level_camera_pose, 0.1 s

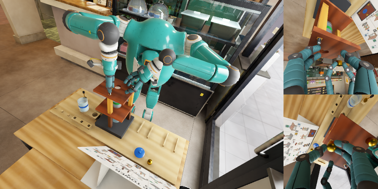R -85 396 463, 1 100 0, -15 0 99, 17, tips 0 -17 145, 12 16 146, -12 17 147. L -6 417 507, -65 76 -4, 6 0 -100, 51, tips 0 34 145, 12 -34 147, -12 -33 147. Base. Camera 751, 10 67 74, 99 -15 0
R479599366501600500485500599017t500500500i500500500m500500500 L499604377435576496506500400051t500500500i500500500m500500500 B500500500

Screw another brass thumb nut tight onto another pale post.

R479599366501600500466500594002t500513495i500490496m500489496 L499605377435576495506499400051i500499500
